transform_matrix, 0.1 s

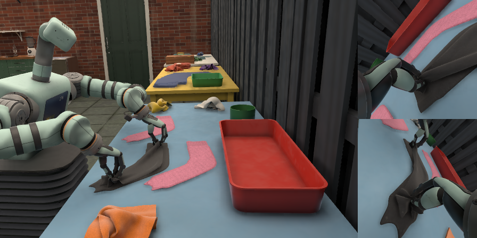R 466 -321 26, 1 0 -100, 77 64 0, 0, tips 14 38 103, 21 46 105, 4 46 105. L 566 -51 26, 0 0 -100, -99 -10 0, 0, tips 15 -34 103, 19 -48 105, 4 -47 104. Base. Camera 729 -1076 425, -7 96 -29, 100 6 -4
right matrix: -0.639 0.769 0.007 0.466 0.769 0.639 -0.004 -0.321 -0.007 0.003 -1.000 0.026; gripper: 0.000; thumb: 0.014 0.038 0.103; index: 0.021 0.046 0.105; middle: 0.004 0.046 0.105
left matrix: 0.101 -0.995 0.004 0.566 -0.995 -0.101 0.004 -0.051 -0.004 -0.004 -1.000 0.026; gripper: 0.000; thumb: 0.015 -0.034 0.103; index: 0.019 -0.048 0.105; middle: 0.004 -0.047 0.104
base: 0.000 0.000 0.000

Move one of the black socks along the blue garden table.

right matrix: -0.640 0.768 0.003 0.462 0.768 0.640 -0.004 -0.319 -0.005 0.000 -1.000 0.020; thumb: 0.016 0.055 0.094; index: 0.017 0.033 0.098; middle: 0.004 0.040 0.101
left matrix: 0.101 -0.995 0.000 0.562 -0.995 -0.101 0.006 -0.050 -0.006 -0.001 -1.000 0.021; thumb: 0.016 -0.054 0.094; index: 0.016 -0.034 0.099; middle: 0.004 -0.042 0.102
